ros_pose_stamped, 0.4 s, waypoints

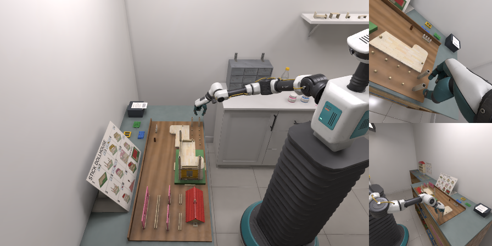R 414 -645 123, 0 0 -100, 91 -40 0, 15, tips 15 25 124, 15 68 126, 7 43 74, -10 40 66, -21 39 59. Base. Camera 954 560 1119, -26 -73 -63, -94 33 0
pose: {position: {x: 0.4136, y: -0.6451, z: 0.1232}, orientation: {x: -0.838, y: -0.546, z: 0.000, w: 0.001}}
gripper: {position: 0.0154}
thumb: {thumb_x: 0.0148, thumb_y: 0.0255, thumb_z: 0.1245}
index: {index_x: 0.0152, index_y: 0.0684, index_z: 0.1255}
middle: {middle_x: 0.0067, middle_y: 0.0433, middle_z: 0.0739}
ring: {ring_x: -0.0097, ring_y: 0.0402, ring_z: 0.0658}
little: {little_x: -0.0212, little_y: 0.0393, little_z: 0.0594}
base: {forward: 0.0000, left: 0.0000, turn_left: 0.000}

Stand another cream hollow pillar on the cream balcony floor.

pose: {position: {x: 0.4140, y: -0.6453, z: 0.0870}, orientation: {x: -0.838, y: -0.546, z: 0.002, w: -0.004}}
gripper: {position: 0.0037}
thumb: {thumb_x: 0.0149, thumb_y: 0.0330, thumb_z: 0.1245}
index: {index_x: 0.0152, index_y: 0.0580, index_z: 0.1257}
middle: {middle_x: 0.0066, middle_y: 0.0435, middle_z: 0.0740}
ring: {ring_x: -0.0098, ring_y: 0.0402, ring_z: 0.0656}
little: {little_x: -0.0210, little_y: 0.0392, little_z: 0.0593}
base: {forward: -0.0001, left: 0.0000, turn_left: 0.000}
